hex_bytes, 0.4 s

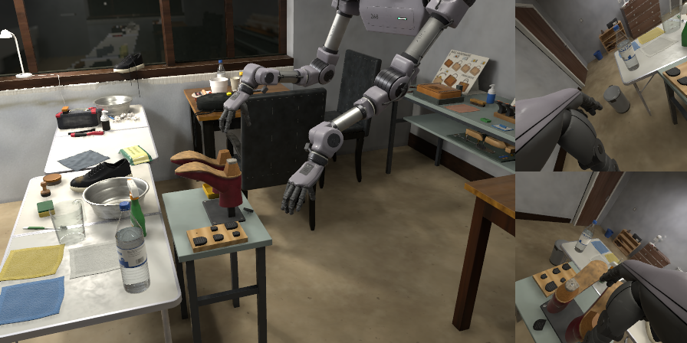R -97 586 1765, 0 100 0, -80 0 -60, 96, tips 15 -12 123, 26 105 124, 5 106 125, -11 40 66, -27 38 60. L 118 694 1308, 0 100 0, 80 0 60, 96, tips 15 12 123, 26 -105 124, 5 -106 125, -16 -106 122, -40 -102 103. Base. Camera 958, -1 41 91, 100 2 0

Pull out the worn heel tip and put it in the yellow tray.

97B9B38B57E27F7A502DD8028AB8117F375D80E80075B7FF8008008008008008008008008008008008000008008008008008008008008008008008008008008008007FC803800
